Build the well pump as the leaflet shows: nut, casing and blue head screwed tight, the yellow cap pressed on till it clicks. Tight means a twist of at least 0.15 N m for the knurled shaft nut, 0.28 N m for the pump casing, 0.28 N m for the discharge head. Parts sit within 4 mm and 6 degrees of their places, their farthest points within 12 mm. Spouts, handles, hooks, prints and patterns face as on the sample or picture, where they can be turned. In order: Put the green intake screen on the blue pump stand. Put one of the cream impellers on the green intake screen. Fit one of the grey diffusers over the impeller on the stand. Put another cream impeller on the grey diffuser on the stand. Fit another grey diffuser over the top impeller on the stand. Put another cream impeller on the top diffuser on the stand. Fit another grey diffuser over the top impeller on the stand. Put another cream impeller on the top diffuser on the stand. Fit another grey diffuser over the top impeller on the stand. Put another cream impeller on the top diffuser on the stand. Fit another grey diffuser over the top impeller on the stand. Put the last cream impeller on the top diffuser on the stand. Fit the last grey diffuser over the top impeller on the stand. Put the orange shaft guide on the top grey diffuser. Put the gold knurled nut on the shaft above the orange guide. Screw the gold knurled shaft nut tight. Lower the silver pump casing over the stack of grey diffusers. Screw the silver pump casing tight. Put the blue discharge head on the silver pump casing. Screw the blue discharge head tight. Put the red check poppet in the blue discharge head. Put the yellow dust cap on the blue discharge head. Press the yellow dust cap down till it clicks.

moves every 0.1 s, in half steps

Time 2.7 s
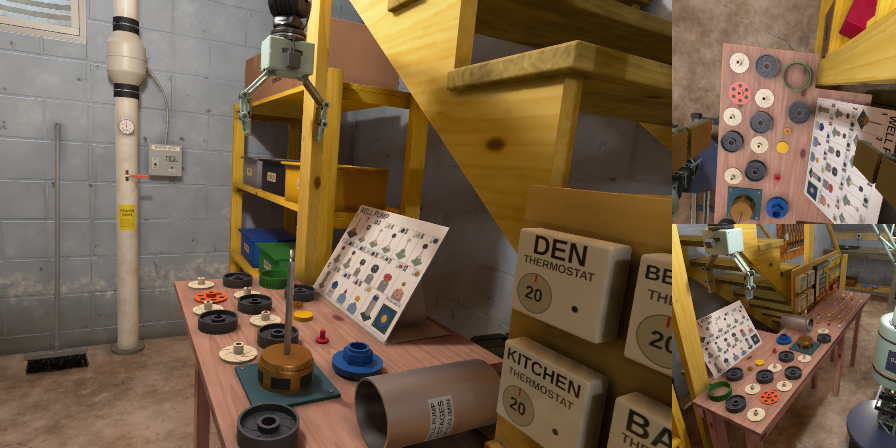C508 R462487531500600500591500541176e419371425

hold
R500504500
R500514500e500514500
R500530500e500530500
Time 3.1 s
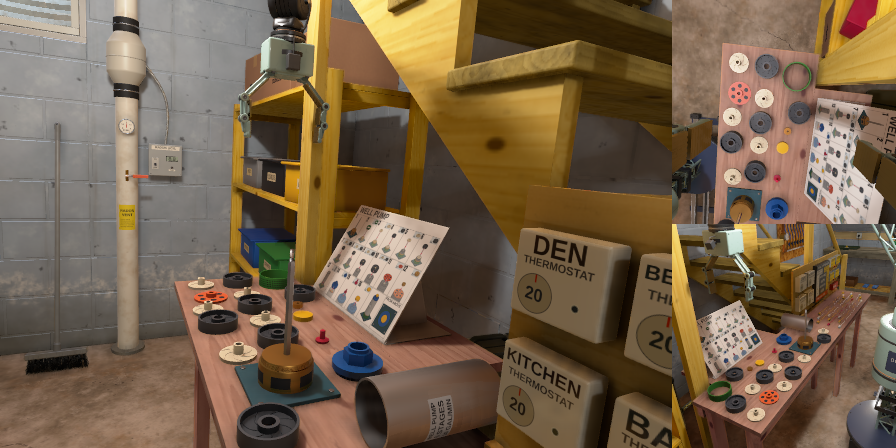C508 R462489531500600500591500541176e419372426

R500544500e500542500
R500552500e501544502
R500550500e501544502
R500546500e500542500
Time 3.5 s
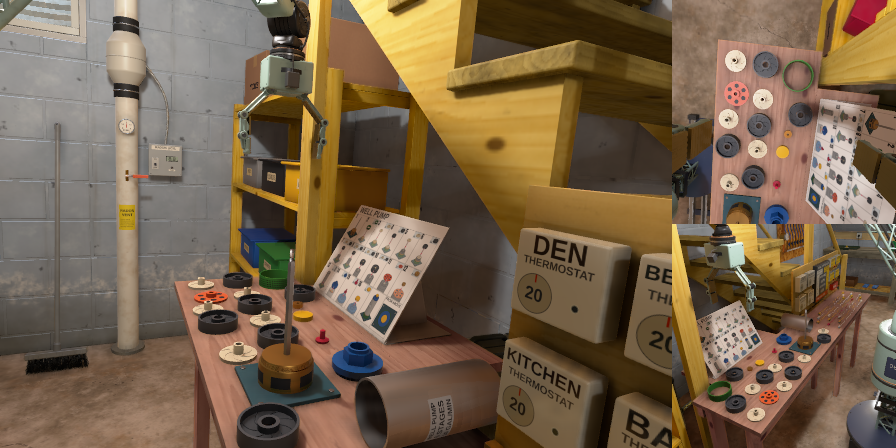C508 R462500531500600500591500541176e419381426

R500540500e500542500
R500540500e499542498
R500544500e500544500
R500542500e500544500
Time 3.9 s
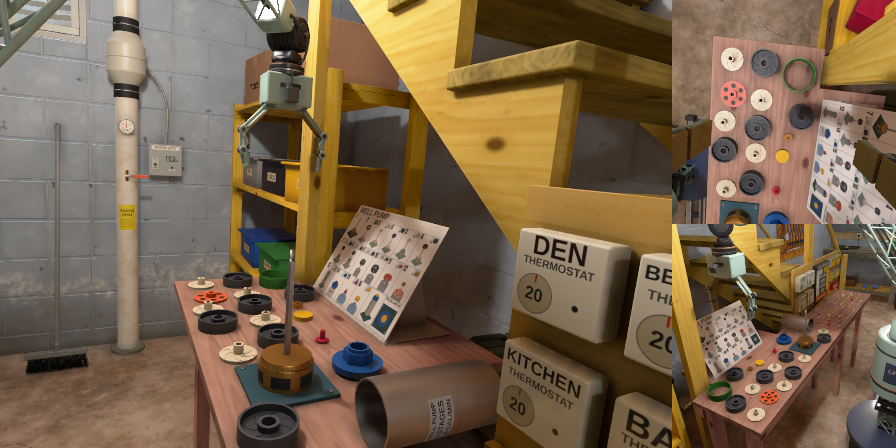C508 R462507531500600500591500541176e419390426

R500542500e500542500
R500540500e500542500
R500542500e500542500
R500540500e499542498
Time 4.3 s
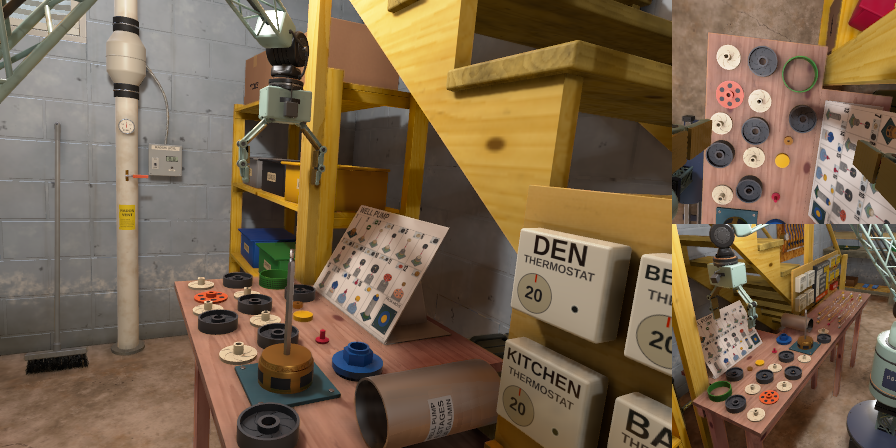C508 R462517531500600500591500541176e419399426

R500532500e498540496
R500518500e498528496
hold
hold
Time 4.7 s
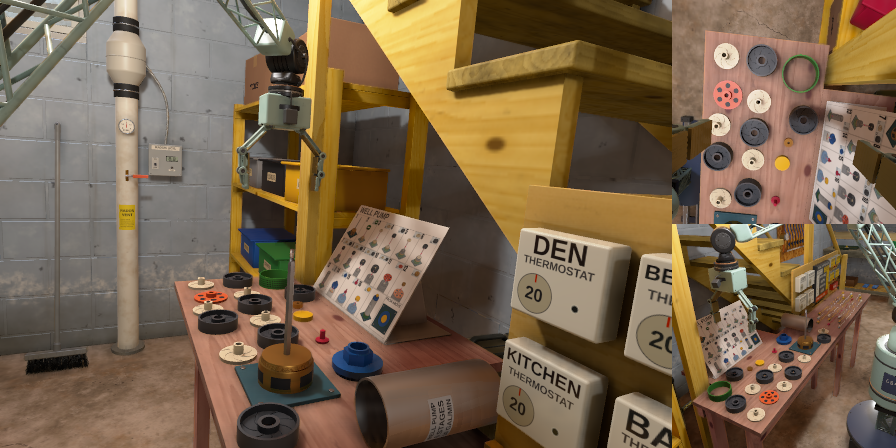C508 R462520531500600500591500541176e419404425

hold
hold
hold
R494498494504514498460
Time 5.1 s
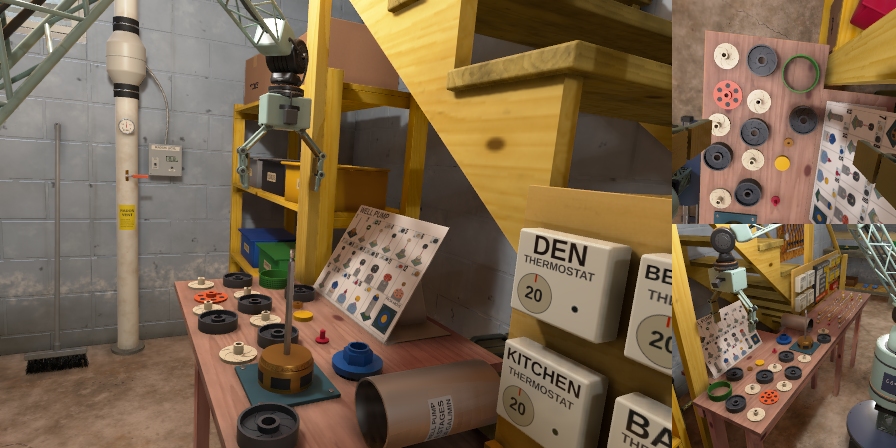C508 R462521531500600500592500540176e419404425

R487494489507530496460
R477488483511546494460
R474486482512556493460
R471484479514562492460
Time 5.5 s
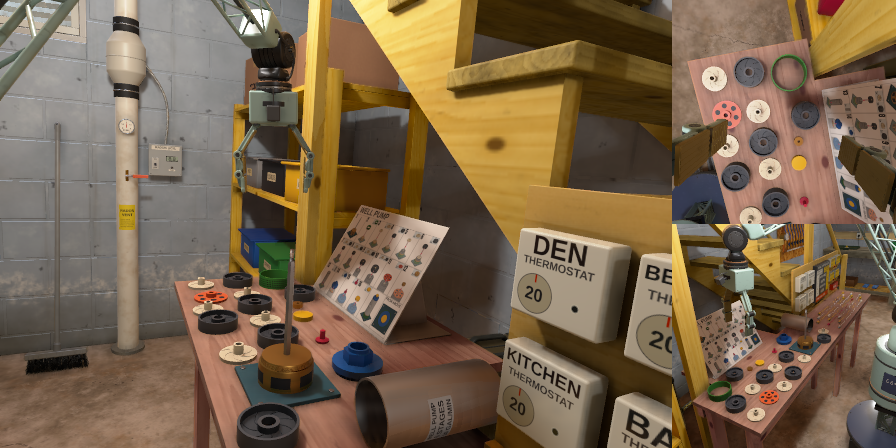C508 R458519528504600506599495511146e414398418

R470482478514562492470
R470484478514562492500
R473484478514562492500
R474486480514562492500
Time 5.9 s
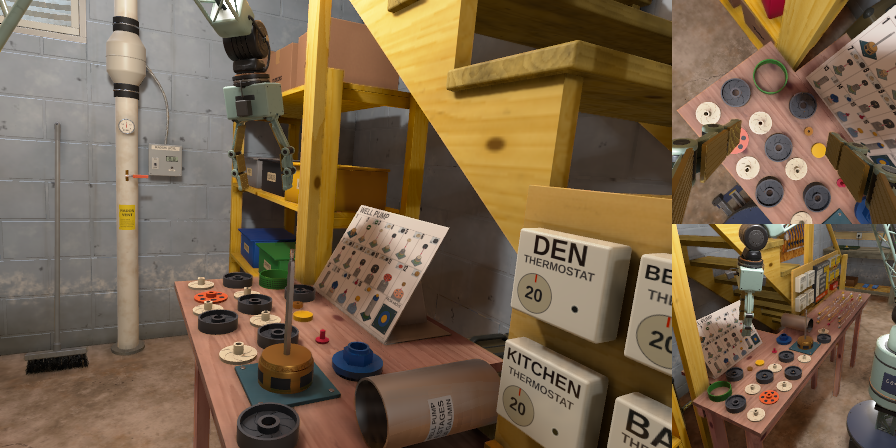C508 R451515523516598513591491459116e406390408

R474486480512562493500
R472486481512560493500
R474484480511560492500
R473486478511560492500
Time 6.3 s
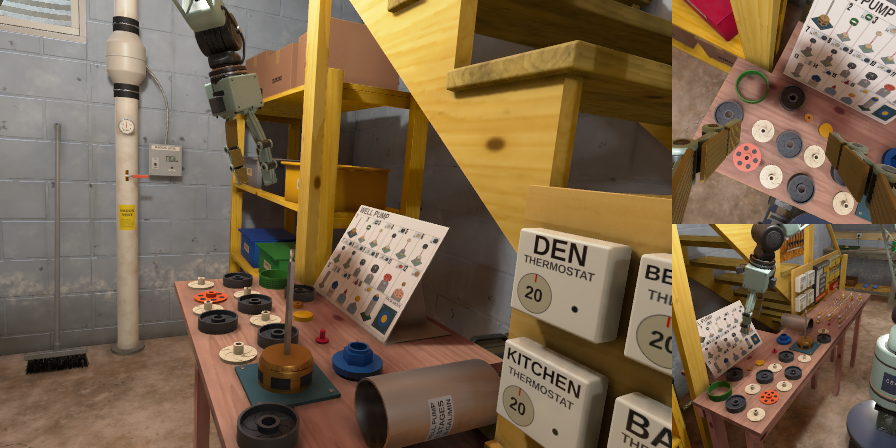C508 R446512519527595513564492424116e398386402

R474488480512560493500
R474486480512558493500
R474486480512558493500
R478490485509548495500
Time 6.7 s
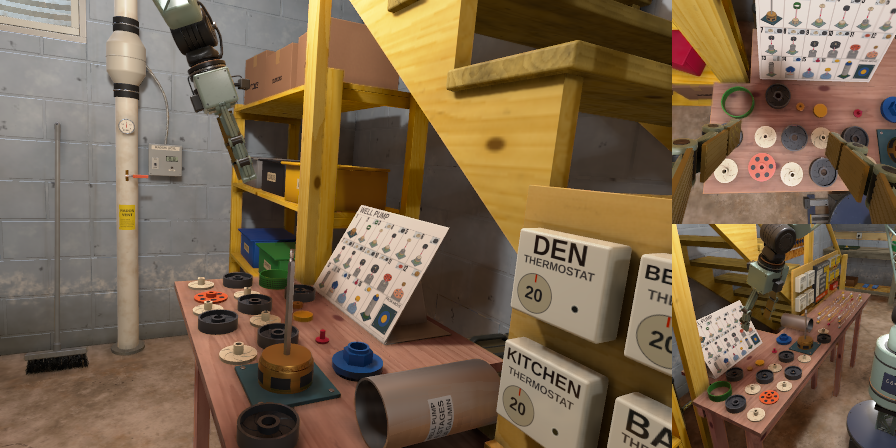C508 R440509514537593509527499404116e393385399

R487492489505532497500
R495498496502516499500
R497500499500506500500
hold
